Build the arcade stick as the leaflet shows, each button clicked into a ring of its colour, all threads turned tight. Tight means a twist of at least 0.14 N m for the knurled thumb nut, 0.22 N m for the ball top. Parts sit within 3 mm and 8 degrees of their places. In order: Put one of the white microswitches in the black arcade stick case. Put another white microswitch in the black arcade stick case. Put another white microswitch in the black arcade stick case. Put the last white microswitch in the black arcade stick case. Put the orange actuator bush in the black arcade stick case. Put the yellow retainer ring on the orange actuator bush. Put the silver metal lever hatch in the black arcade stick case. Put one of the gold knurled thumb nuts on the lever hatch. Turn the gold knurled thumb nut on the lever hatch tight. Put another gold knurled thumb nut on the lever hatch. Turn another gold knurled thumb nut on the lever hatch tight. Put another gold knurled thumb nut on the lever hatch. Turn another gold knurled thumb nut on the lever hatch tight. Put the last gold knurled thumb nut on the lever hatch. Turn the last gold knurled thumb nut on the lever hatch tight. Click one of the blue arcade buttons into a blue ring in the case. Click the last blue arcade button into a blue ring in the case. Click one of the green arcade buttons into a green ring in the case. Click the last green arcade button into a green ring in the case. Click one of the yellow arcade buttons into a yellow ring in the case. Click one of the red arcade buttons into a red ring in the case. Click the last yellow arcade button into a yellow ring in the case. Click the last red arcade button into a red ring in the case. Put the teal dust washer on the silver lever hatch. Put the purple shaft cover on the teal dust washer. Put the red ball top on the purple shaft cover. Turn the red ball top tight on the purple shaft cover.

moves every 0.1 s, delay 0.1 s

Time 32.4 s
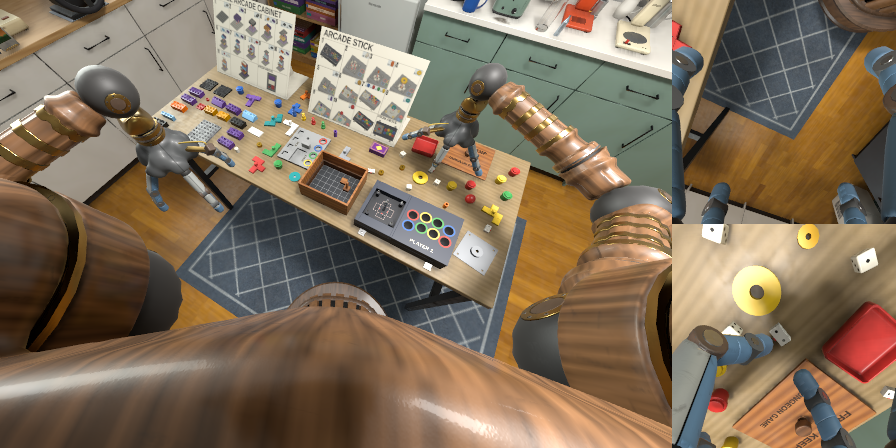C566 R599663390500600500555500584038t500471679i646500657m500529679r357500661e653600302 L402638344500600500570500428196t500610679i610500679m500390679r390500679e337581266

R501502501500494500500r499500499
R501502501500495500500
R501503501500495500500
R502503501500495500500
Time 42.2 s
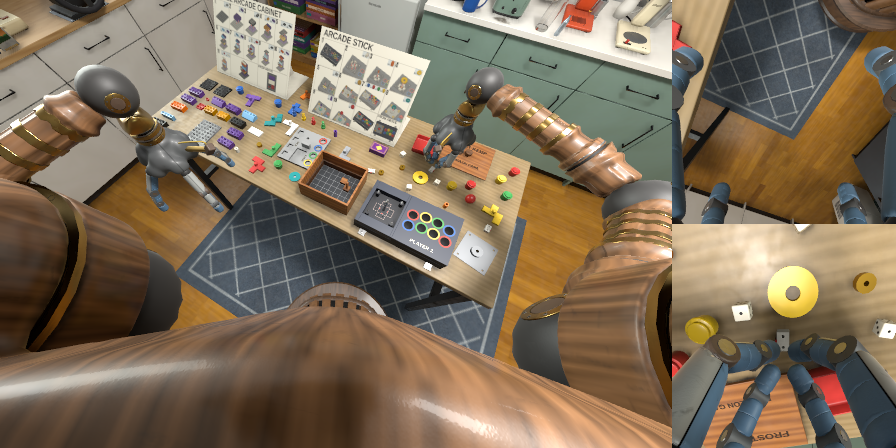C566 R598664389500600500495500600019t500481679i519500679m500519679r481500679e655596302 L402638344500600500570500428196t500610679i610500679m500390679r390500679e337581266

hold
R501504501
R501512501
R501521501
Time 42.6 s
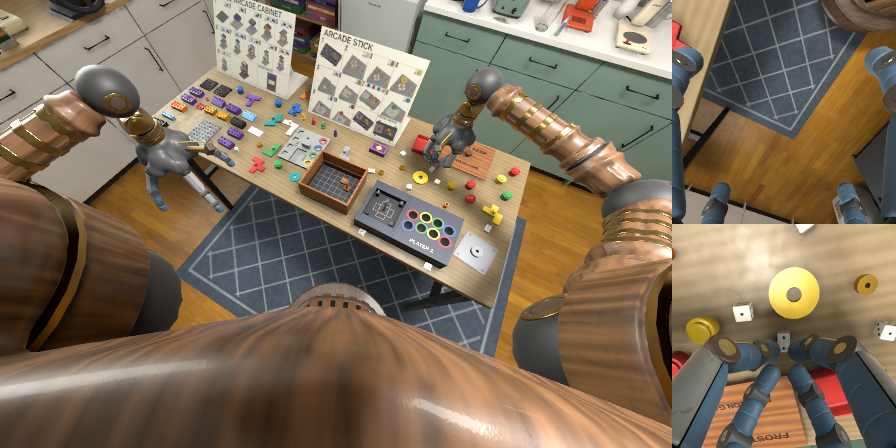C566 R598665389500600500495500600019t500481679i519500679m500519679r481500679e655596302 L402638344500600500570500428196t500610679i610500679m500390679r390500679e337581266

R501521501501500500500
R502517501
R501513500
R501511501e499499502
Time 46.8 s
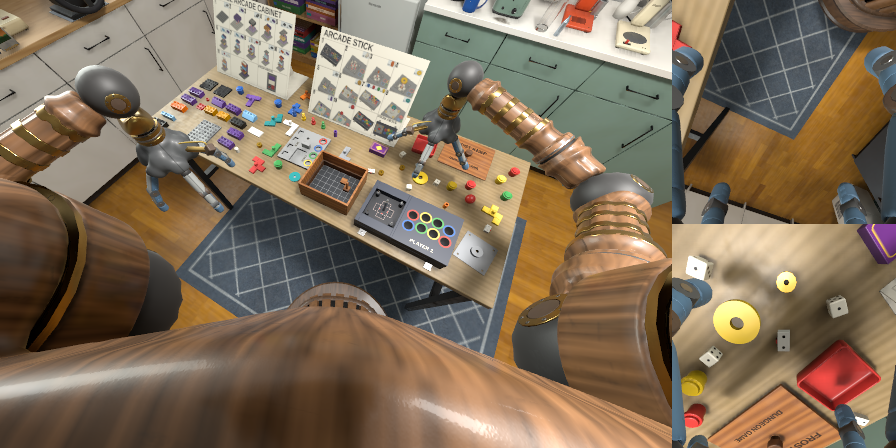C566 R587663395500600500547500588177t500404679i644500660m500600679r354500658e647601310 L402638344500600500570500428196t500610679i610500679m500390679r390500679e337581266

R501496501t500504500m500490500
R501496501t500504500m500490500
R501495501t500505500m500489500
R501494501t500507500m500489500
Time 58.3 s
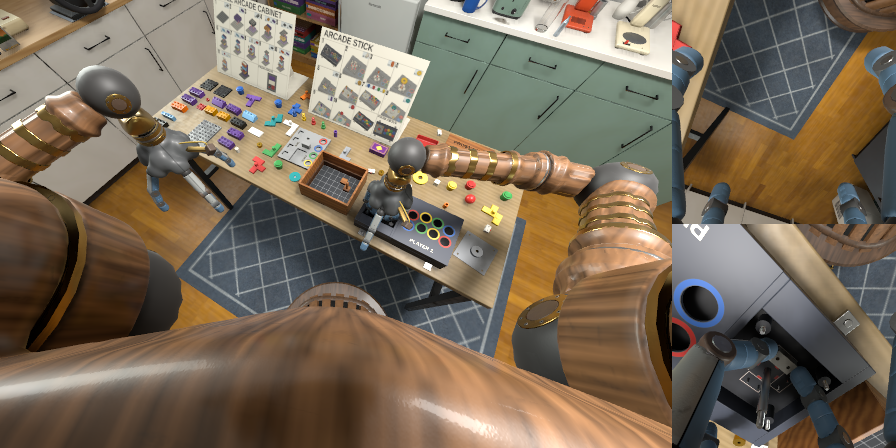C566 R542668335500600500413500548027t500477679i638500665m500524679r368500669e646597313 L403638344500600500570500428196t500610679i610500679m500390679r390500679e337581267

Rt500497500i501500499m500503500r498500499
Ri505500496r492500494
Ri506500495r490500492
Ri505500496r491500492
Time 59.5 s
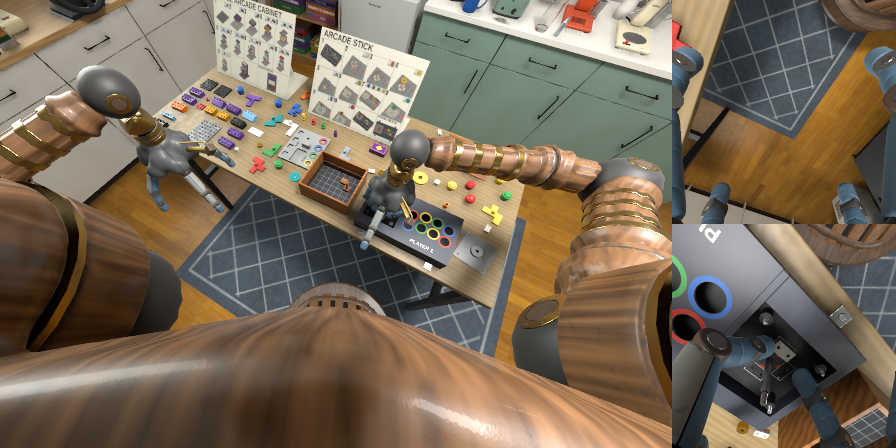C566 R542660335500600500413500548033t500474679i645500659m500526679r355500658e646595314 L403638344500600500570500428196t500610679i610500679m500390679r390500679e337581267

R498465520499507500500e489477521
R495477538499513500500t500498500e484484523
R493494552500518500500e477494524
R492509560500521500500e473501524
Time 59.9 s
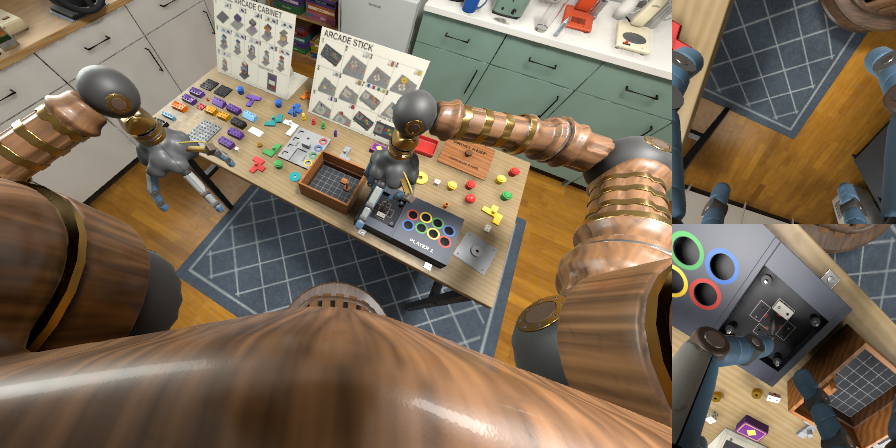C566 R541646346500600500420500560037t500472679i646500657m500528679r354500657e644587320 L403638344500600500570500428196t500610679i610500679m500390679r390500679e337581267

R491516564500523500500e471505524
R491516565501523500500e468504525
R490516564501522500500e468502524
R490516564501522500500e465501524
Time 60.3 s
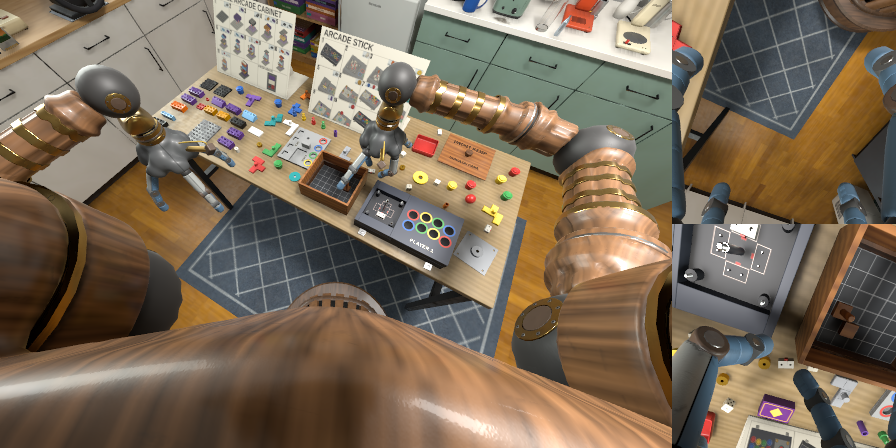C566 R535652376500600498448501585037t500471679i646500657m500528679r354500657e630589330 L403638344500600500570500428196t500610679i610500679m500390679r390500679e337580267

R491517563502523500500e463502523
R491516562502522500500e462501522
R493514554502520500500e465499519
R495513543502517500500e470499515
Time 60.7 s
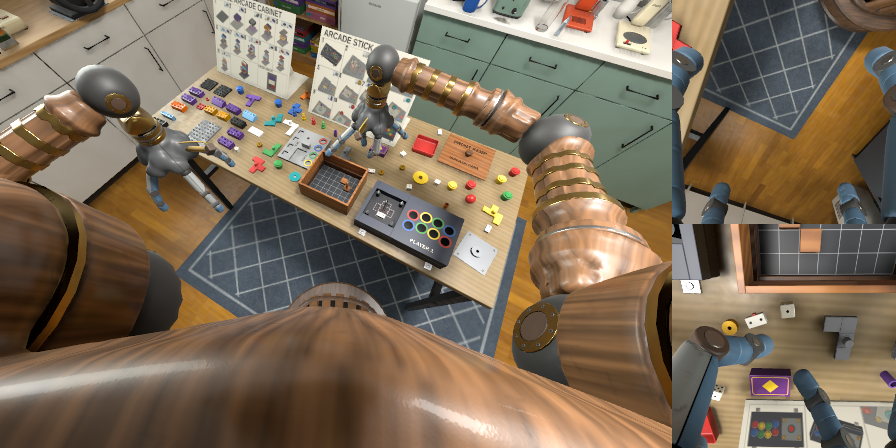C566 R531658401500600498478502598037t500471679i646500657m500528679r354500657e615590339 L403638343500600500570500428196t500610679i610500679m500390679r390500679e337580266

R497516528502510500500
R499518515
R501513506
R501506502
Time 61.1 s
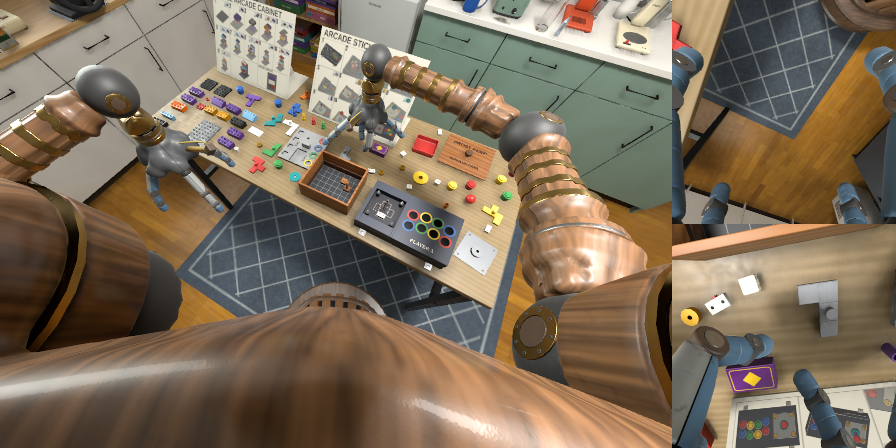C566 R530664409500600499487501599037t500471679i646500657m500528679r354500657e610592341 L403638343500600500570500428196t500610679i610500679m500390679r390500679e337581266

hold
hold
R501492501
R501484501
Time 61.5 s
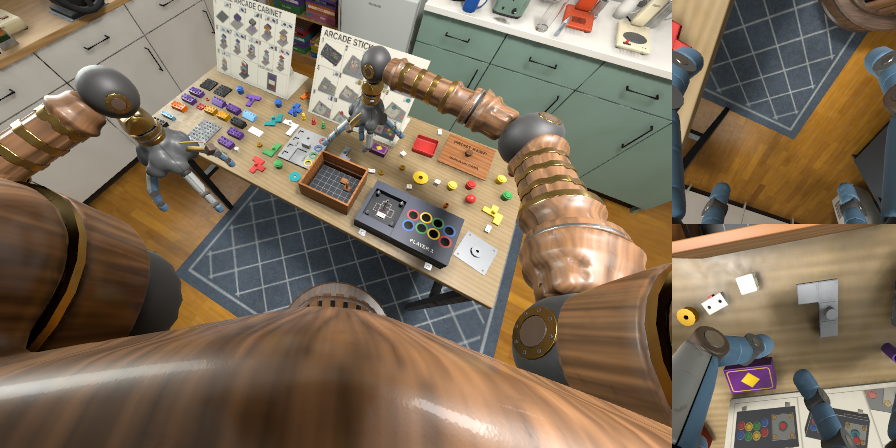C566 R530663409500600500487500599037t500471679i646500657m500528679r354500657e610592341 L403638343500600500570500428196t500610679i610500679m500390679r390500679e337581266

R501488501
hold
hold
hold
Rt500496501i498500501m500504501r502500501
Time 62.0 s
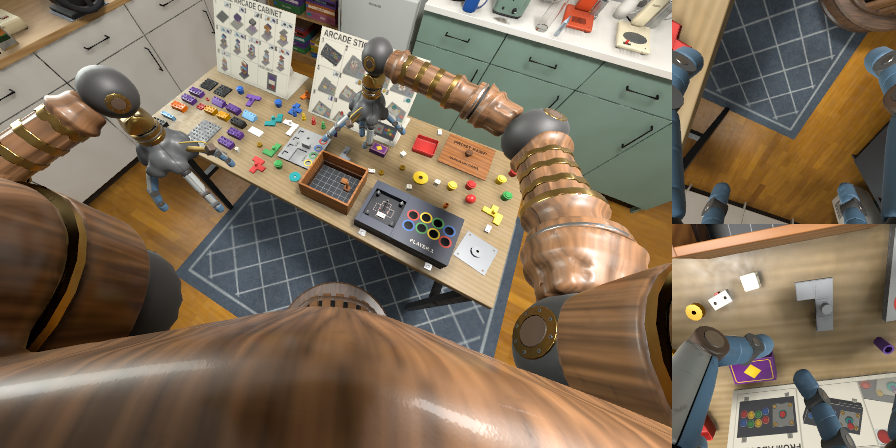C566 R530659409500600500487500599038t500471679i646500658m500528679r354500657e610590341 L403638343500600500570500428196t500610679i610500679m500390679r390500679e337581266

Rt500476506i490500508m500524506r510500508
Rt500452506i478500515m500553506r522500515
Rt500436501i470500518m500570500r530500518
Rt500445495i473500514m500560494r527500514
Rt500464493r517500508
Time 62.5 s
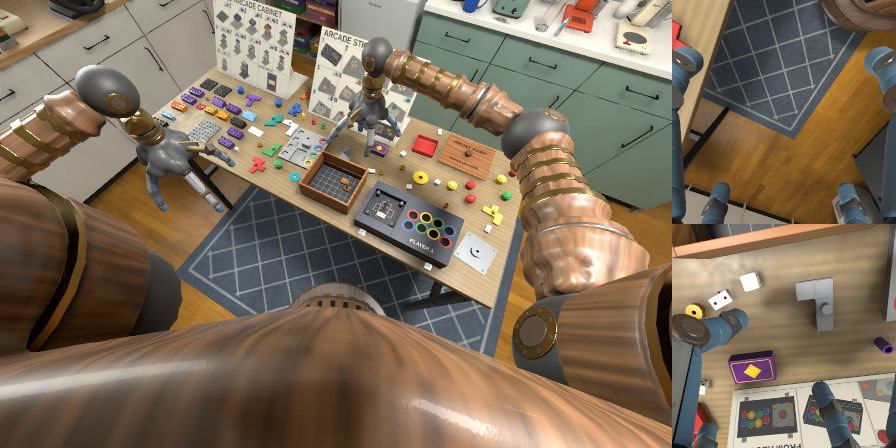C566 R530659409500600500487500599128t500426686i627500671m500574686r373500671e610590341 L403638343500600500570500428196t500610679i610500679m500390679r390500679e337581266

Rt500482495
hold
hold
Rt500501500
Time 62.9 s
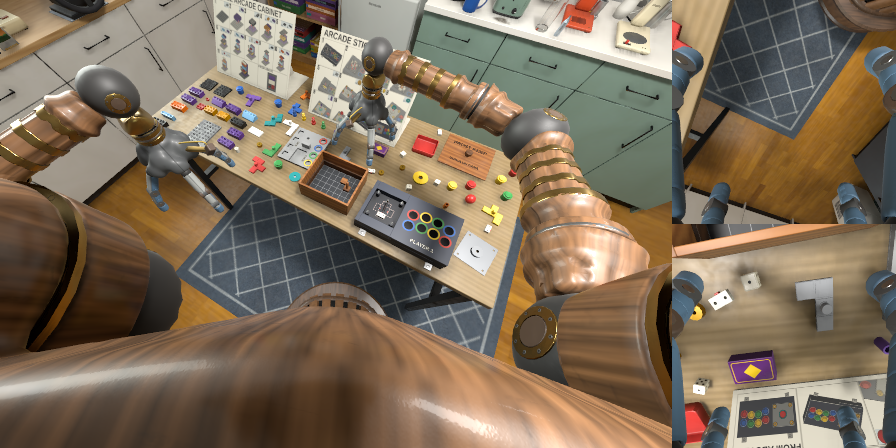C566 R530659409500600500487500599195t500389679i611500678m500609679r390500679e610590341 L403638343500600500570500428196t500610679i610500679m500390679r390500679e337581266

R502501501t500508500i494500501m500495500r505500500
R502499501t500506500
R501498501t500505500i494500500r504500500
R501498501t500503500i496500500m500496500r504500500
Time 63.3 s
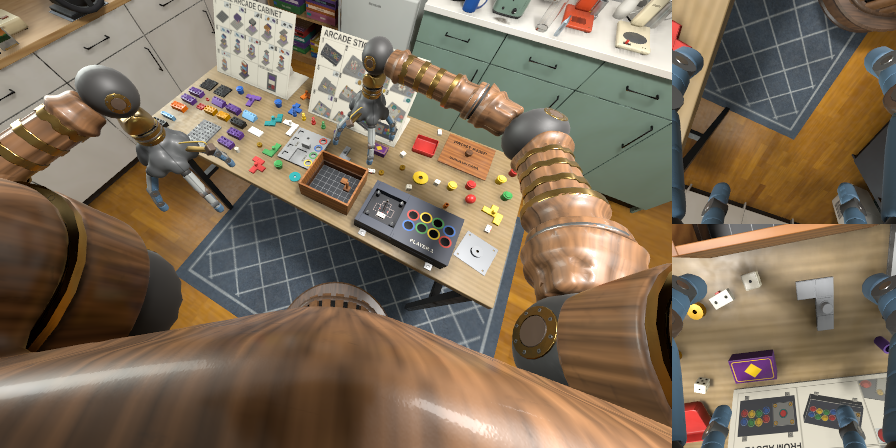C566 R530658409500600500487500599191t500395679i606500679m500605679r394500679e610590341 L403638343500600500570500428196t500610679i610500679m500390679r390500679e337581266

R501498501i496500500m500496500r504500500
R501498500t500503500i496500500m500496500r504500500
R501499499t500503500i496500500m500496500r504500500
R502499499t500503500i496500500m500496500r504500500
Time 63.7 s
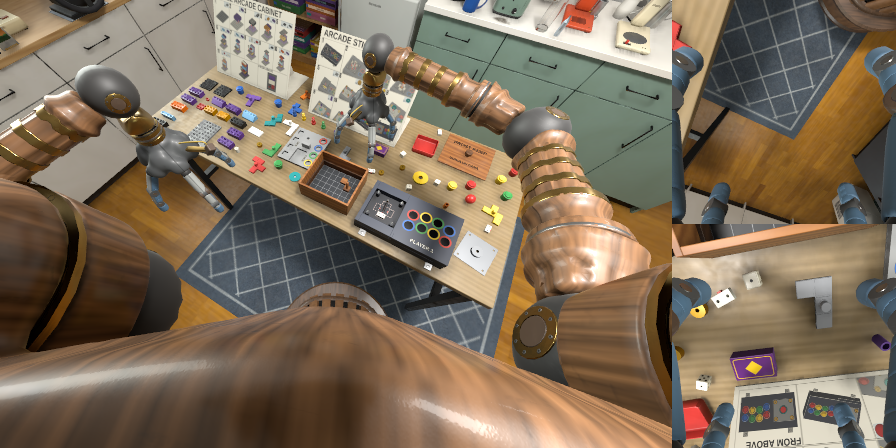C566 R530657409500600500487500599183t500398679i601500679m500600679r399500679e611589341 L403638343500600500570500428196t500610679i610500679m500390679r390500679e337581266

R502499499t500503500i496500500m500496500r504500500
R502500498t500503500i496500500m500496500r504500500
R502501498t500503500i496500500m500497500r504500500
R502502498t500503500i496500500m500496500r504500500e498495502
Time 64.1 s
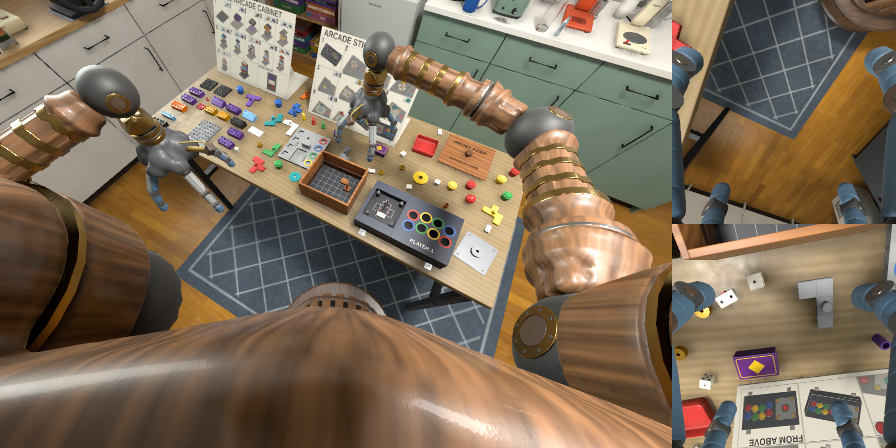C566 R531655408500600500487500599172t500403679i595500679m500595679r405500679e612589341 L403638343500600500570500428196t500610679i610500679m500390679r390500679e337581266

R502502498500499501500t500503500i496500500r504500500
R502502498500497503500t500503500i496500500m500496500r504500500
R502502497500496503500t500503500i496500500m500496500r504500500
R503502497500497502500t500503500i496500500r504500500
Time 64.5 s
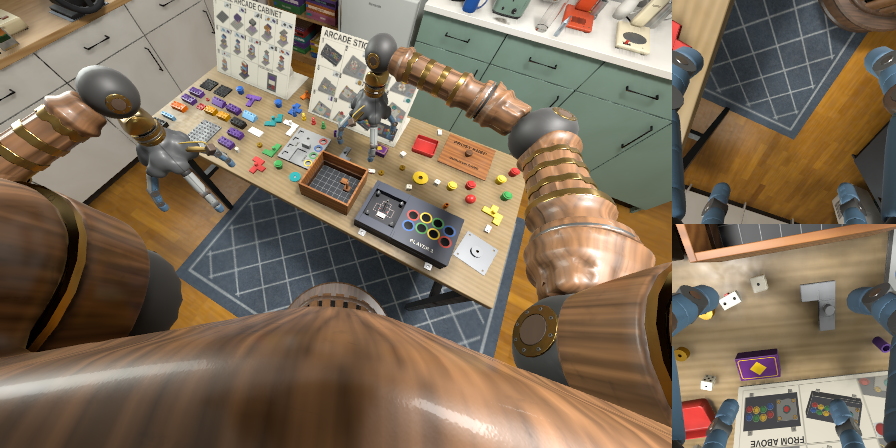C566 R531656407498600500484500599166t500407679i591500679m500592679r409500679e614589340 L403638343500600500570500428196t500610679i610500679m500390679r390500679e338581266

R503502498500498502500t500503500i496500500m500496500r504500500
R502503498t500504500i496500500m500496500r504500500
R502503497500499501500t500504500i496500500m500496500r504500500
R503503497500498501500t500504500i496500500m500496500r504500500
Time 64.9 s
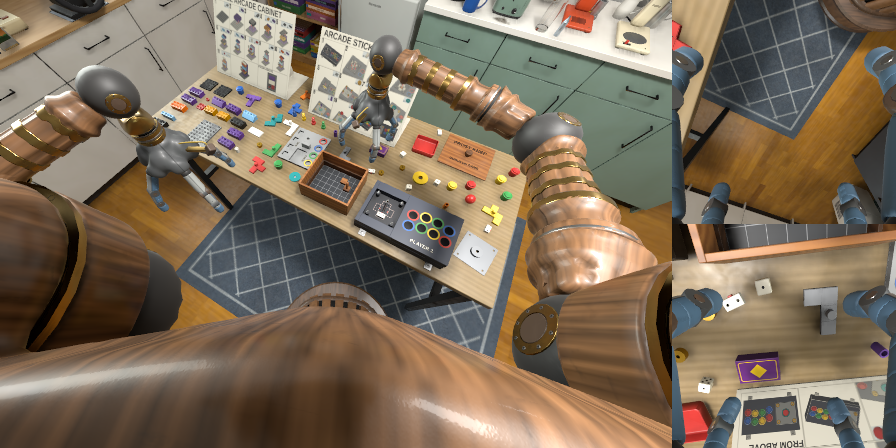C566 R531656405495600500481499598156t500411679i586500679m500587679r414500679e616591338 L403638343500600500570500428196t500610679i610500679m500390679r390500679e337581266

R503502498t500503500i496500500m500496500r504500500
R502502498500499501500t500503500i495500500m500496500r504500500
R502503497500499502500t500503500i495500500m500496500r504500500
R502503497500498502500t500504500i495500500m500496500r504500500
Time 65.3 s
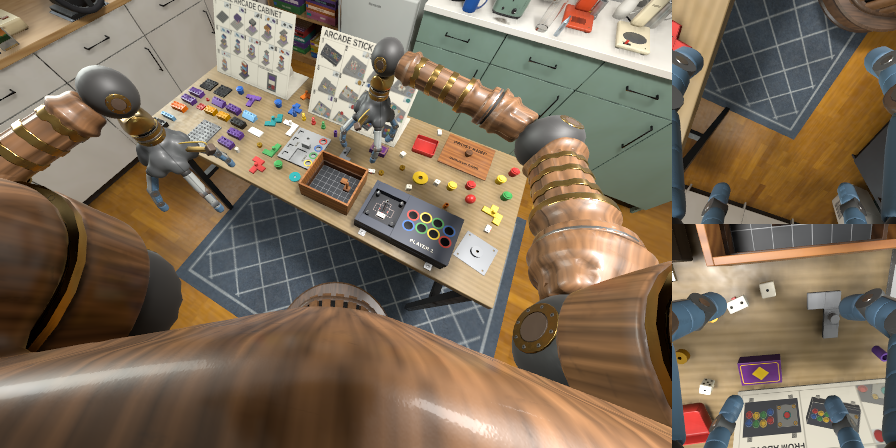C566 R532656404494600501479498598149t500415679i582500679m500583679r418500679e618591337 L403638343500600500570500428196t500610679i610500679m500390679r390500679e337581266

R502503498t500504500i495500500m500496500r504500500
R503502498500499501500t500504500i495500500m500496500r505500500
R503502498500498501500t500504500i495500500m500496500r505500500
R503502497500498501500t500504500i495500500m500495500r505500500
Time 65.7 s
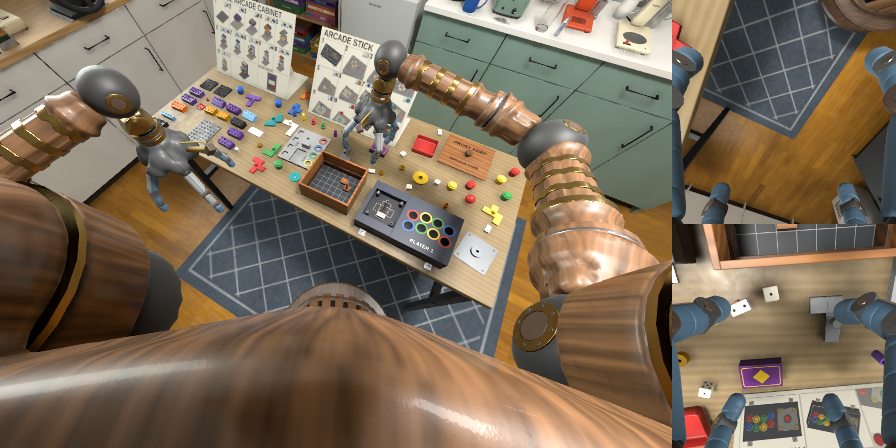C566 R532657402492600501477498597140t500419679i576500679m500578679r422500679e620592336 L403638343500600500570500428196t500610679i610500679m500390679r390500679e337581266

R502503497500499501500t500503500i495500500m500495500r505500500
R502503498500499502500t500503500i495500500m500495500r505500500
R502503498500498502500t500504500i495500500m500495500r505500500
R503502497t500505500i495500500m500495500r505500500
